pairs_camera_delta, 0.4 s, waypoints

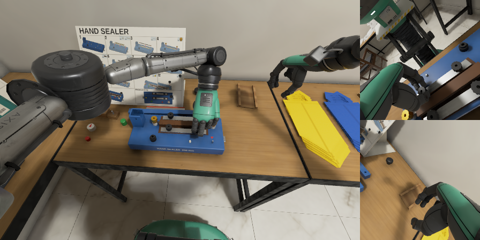R 315 -98 481, 1 61 79, -26 -76 60, 31, tips 15 24 124, 23 69 125, 6 70 125, -10 40 66, -21 39 60. L 60 25 515, 1 61 79, 13 -78 61, 12, tips 23 -34 123, 24 -60 125, 6 -61 125, -10 -43 56, -22 -41 51. Base. Head 4 43. Camera 495, -1 -62 -79

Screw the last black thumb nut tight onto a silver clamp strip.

R: position x=+0 y=+0 z=+0 grip=+1 thumb thumb_x=+0 thumb_y=-1 thumb_z=+0 index index_x=+0 index_y=+1 index_z=+0 middle middle_x=+0 middle_y=+0 middle_z=+0 ring ring_x=+0 ring_y=+0 ring_z=-1 little little_x=+0 little_y=+0 little_z=+0 | L: position x=+3 y=-1 z=-1 rotation rx=+0.1 ry=+0.2 rz=+0.3 grip=+9 thumb thumb_x=-1 thumb_y=+5 thumb_z=+0 index index_x=-1 index_y=-4 index_z=+0 middle middle_x=+0 middle_y=-5 middle_z=+0 ring ring_x=+0 ring_y=+1 ring_z=+0 little little_x=+1 little_y=+0 little_z=+0 | base forward=+0 left=+0 turn_left=+0.0
